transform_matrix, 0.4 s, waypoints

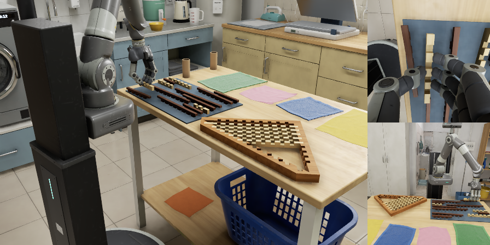R 487 267 71, 7 -1 -100, 98 -18 7, 8, tips 0 -16 176, 30 15 178, 0 15 178, -30 15 178. Base. Camera -572 -1050 612, 65 64 -42, 70 -72 -2
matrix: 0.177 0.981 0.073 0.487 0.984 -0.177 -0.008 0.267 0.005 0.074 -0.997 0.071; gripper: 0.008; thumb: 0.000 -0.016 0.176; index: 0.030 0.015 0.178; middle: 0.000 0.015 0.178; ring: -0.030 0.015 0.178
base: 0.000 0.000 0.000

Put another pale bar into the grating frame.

matrix: 0.070 0.995 0.073 0.469 0.998 -0.070 -0.003 0.132 0.002 0.073 -0.997 0.083; gripper: 0.000; thumb: 0.000 -0.003 0.170; index: 0.030 0.007 0.176; middle: 0.000 0.007 0.175; ring: -0.030 0.007 0.175
